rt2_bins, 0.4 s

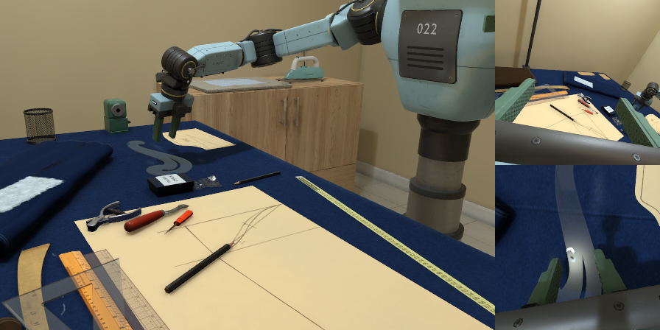R 465 -526 66, 11 -33 -94, -95 -31 0, 44. L 365 316 360, 77 -63 -7, -62 -77 14, 110. Camera 879 607 364, -49 -82 -31, -86 51 2

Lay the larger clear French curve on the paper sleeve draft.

0 128 128 128 128 128 128 89 128 128 128 128 128 128 0
